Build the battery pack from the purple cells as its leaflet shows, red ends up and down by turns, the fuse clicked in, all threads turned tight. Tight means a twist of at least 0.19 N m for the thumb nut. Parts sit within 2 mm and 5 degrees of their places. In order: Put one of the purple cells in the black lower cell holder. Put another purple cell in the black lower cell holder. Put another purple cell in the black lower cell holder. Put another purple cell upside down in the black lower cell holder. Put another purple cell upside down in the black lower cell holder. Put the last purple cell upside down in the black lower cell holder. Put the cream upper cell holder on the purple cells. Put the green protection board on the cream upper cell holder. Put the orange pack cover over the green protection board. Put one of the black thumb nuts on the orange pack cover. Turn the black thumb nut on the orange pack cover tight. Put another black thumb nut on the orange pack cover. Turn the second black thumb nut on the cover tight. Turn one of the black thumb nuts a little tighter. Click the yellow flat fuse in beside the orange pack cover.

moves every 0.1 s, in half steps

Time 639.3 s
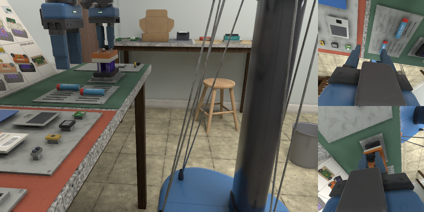C520 R453525469501600500594499465024e528464496 L448526391500600500509500600058e528466395

R500498500500618502506
R500500500500600502500
R500500500500518500500
R500500500500430500500
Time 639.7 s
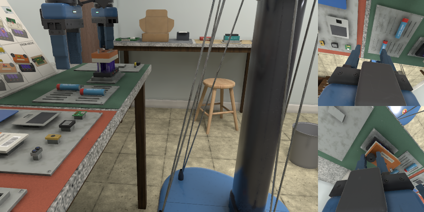C520 R453525469500600500575500433030e528465496 L448526391500600500509500600058e528466395

R500498500500390500500
R502498500500382500500
R500500500500382500500
R500500500500382500500
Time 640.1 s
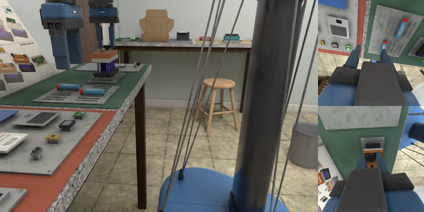C520 R453525469500600500599500516030e528465496 L448526391500600500509500600058e528466395

R500500500500382500500
R502500500500384498500
R502500500500384498500
R500498500500382500500
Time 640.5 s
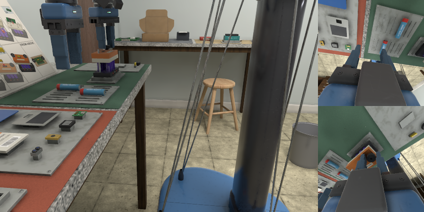C520 R453524469501600501549499587030e528464496 L448526391500600500509500600058e528466395

R500500500500382500500
R500500500500384500500
R500500500500384500500
R500500500500382500500
